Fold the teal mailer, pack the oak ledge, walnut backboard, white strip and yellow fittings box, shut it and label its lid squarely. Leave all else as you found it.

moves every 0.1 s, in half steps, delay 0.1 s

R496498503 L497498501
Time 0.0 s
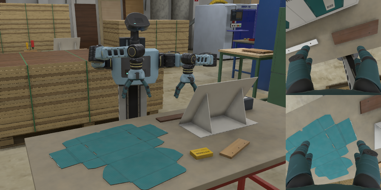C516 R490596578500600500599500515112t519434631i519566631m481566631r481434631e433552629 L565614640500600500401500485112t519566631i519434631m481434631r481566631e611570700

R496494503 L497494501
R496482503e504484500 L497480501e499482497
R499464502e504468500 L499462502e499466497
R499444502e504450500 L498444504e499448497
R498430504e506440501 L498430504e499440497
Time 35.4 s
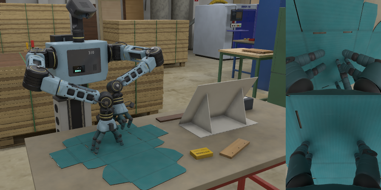C516 R457644531500600500581500559112t519434631i519566631m481566631r481434631e386562524 L475637557519595475556468423034t519525610i519475610m481475609r481525610e515554619

hold
hold
hold
hold
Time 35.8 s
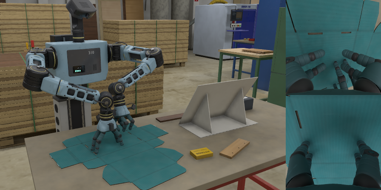C516 R457644531500600500581500559112t519434631i519566631m481566631r481434631e386563524 L476638556518595475556469423034t519525610i519475610m481475609r481525610e515555619

hold
Ri500492503
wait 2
L496496505498500499500
L489486515496500498500
L477478531494500495500
L464472549489500490500
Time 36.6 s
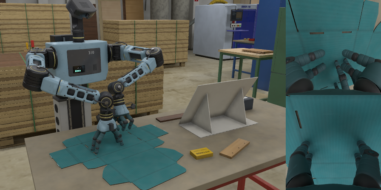C516 R457644531500600500581500559112t519434631i519566631m481566631r481434631e386562524 L475637558519595474556468424034t519525610i519475610m481475609r481525610e515554619

Ri500493504m500495503 L458472557487500490500e498480499
L458478557487500490500e494488493
L466482548491496496500e500494500
L482484538497488505500e510498511
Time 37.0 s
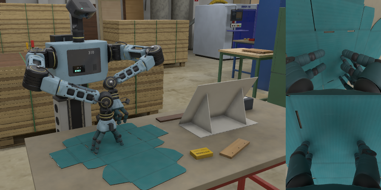C516 R457644531501600500581500559112t519434631i519566632m481566632r481434631e386562524 L467632567524591467554459427034t519525610i519475610m481475609r481525610e515552620

Re503514504 L498480528505480518500e518494528
Ri500492502m500495501r500509503 L511478518511474527500
L519476511513472533500
L526476506514470535500
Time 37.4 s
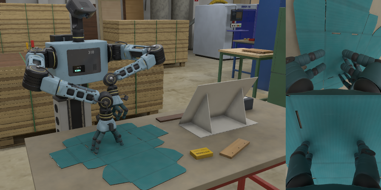C516 R457644531500600500581500559112t519434631i519566632m481566631r481434631e386563524 L468629571517595473567468433034t519525610i519475610m481475609r481525610e519551625

L535480501510466536500
Ri500492502 L548488496506462534500
L559494492502458529500
L565498488500458529500
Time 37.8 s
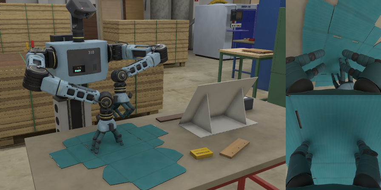C516 R457644531500600500581500559112t519434631i519566631m481566631r481434631e386563524 L474626572504598479584485447034t519525610i519475610m481475609r481525610e524551635

L566500487499456526500
L569502486497456525500
Rr500509504 L569502486497456525500
L569502486497456525500
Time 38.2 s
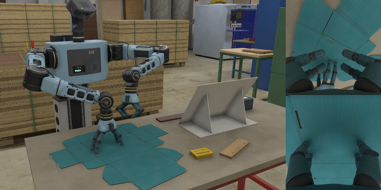C516 R457644531500600500581500559112t519434631i519566631m481566631r481434631e386563524 L485626569495597477595498469034t519525610i519475610m481475609r481525610e526553644

Ri500493503m500495502 L556502489497464521500
Rr500509503 L536500490
L518500495499490506500
Rt500507502
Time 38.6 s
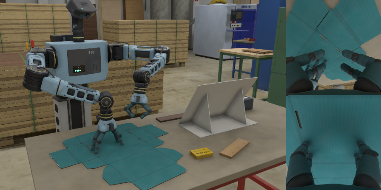C516 R457644531500600499581500559112t519434631i519566631m481566631r481434631e386563524 L491626568489596475599507484034t519525610i519475610m481475609r481525610e527555649

hold
hold
L520506490501486507500
L540510481503472517500
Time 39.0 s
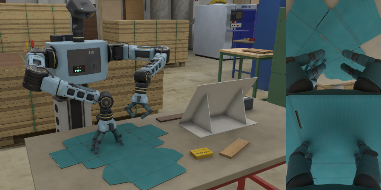C516 R457644531500600500581500559112t519434631i519566631m481566631r481434631e386563524 L492626568489596475599507485034t519525610i519475610m481475609r481525610e527555649

Ri500493503 L553518472505462522500
L558522465508458526500
L557526463511458525500e496512480
L558528461511458525500
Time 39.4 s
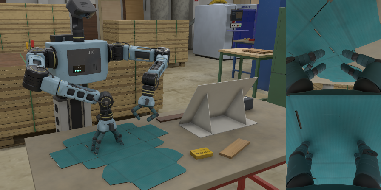C516 R457644531500600500581500559112t519434631i519566631m481566631r481434631e386563524 L499629564482595476598519505034t519525610i519475610m481475609r481525610e527557649

Rt500507503 L559528459511458525500
L559528459511456525500
L558528461511456525500
L557528463511458525500
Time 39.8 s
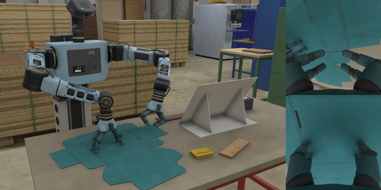C516 R457644531500600500581500559112t519434631i519566631m481566631r481434631e386563524 L510634557473594477589533532034t519525610i519475610m481475609r481525610e525561643

Rr500509503 L552526465510460522500
Rr500509503 L546524468509466519500
Rr500509502 L534518474507474514500
L524514482505482509500
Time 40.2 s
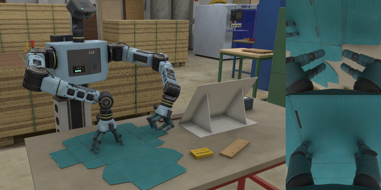C516 R457644531500600500581500559112t519434631i519566631m481566631r481434631e386563524 L517637552467591476576541550034t519525610i519475610m481475609r481525610e523565637

L513508491
L507504494499494502500
Rr500509503
Ri500493502
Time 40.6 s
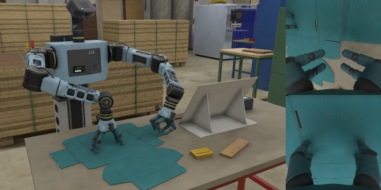C516 R457644531500600500581500559112t519434631i519566631m481566631r481434631e386563524 L519638551466591475573542554034t519525610i519475610m481475609r481525610e522566636

L500502500500500500500
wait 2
L499500497
Rr500509504 L498500499
hold
L498502499
hold
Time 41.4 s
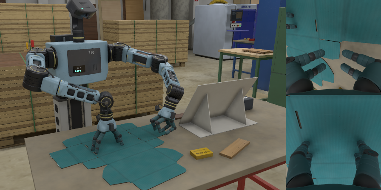C516 R457644531500600500581500559112t519434631i519566631m481566631r481434631e386563524 L519638551466591474573542554034t519525610i519475610m481475609r481525610e522566636

Rm500496502
Ri500494503
Rt500508502
L501494498
L501482498
L501460498e506476505
Rm500495501 L500438500e509466513
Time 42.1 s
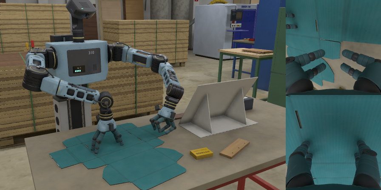C516 R457644531500600500581500559112t519434631i519566631m481566631r481434631e385563524 L519637551466591474573542554034t519525610i519475610m481475609r481525610e523565637

Rt500507503i500493502 L500424500e510458516
Rr500509503 L500422500
L500432500
L498450499
